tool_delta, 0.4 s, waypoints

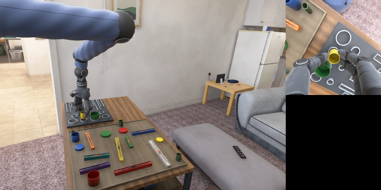R -348 544 1070, -1 100 -1, -81 0 59, 25, tips 0 -25 177, 15 23 178, -15 22 178. Base. Camera 616, 2 35 94, 100 -5 0

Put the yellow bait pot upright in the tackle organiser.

R501499504500500500485t500511497i500493498m500491497 B500500500
